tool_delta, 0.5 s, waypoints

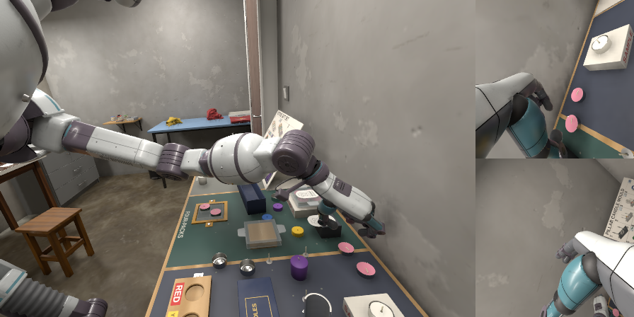R 39 -121 326, 73 5 68, 66 21 -72, 119, tips 21 -14 152, 30 130 154, 6 130 155. L 249 378 445, 21 94 27, -83 3 55, 26, tips 24 -26 133, 25 -90 135, 9 -55 93. Camera 438, -3 34 94, 100 8 0

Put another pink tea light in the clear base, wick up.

R500500500t500500500 L518500558500500500501t500500500i500500500m500500500
